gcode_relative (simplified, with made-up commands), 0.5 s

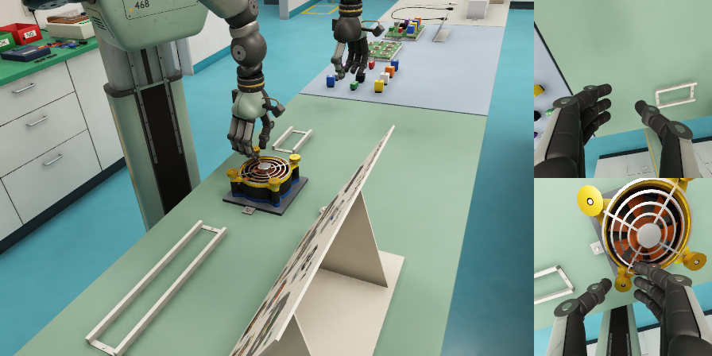R 406 36 80, 0 -4 -100, 18 -98 4, 32, tips 0 -26 145, 23 23 146, 0 24 147, -23 23 146. L 370 395 162, -1 -2 -100, 10 -99 2, 34, tips 0 27 145, 23 -25 147, 0 -25 147, -23 -25 146. Base. Camera 1149 -475 573, -68 49 -54, 62 78 -8

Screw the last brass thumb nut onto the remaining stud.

T1 G91 G1 X-0.1 Y-0.6 Z0.0 A0.8 B0.2 C59.3 S31.7
T2 G91 G1 X0.0 Y0.0 Z0.0 A0.0 B0.0 C0.0 S33.8
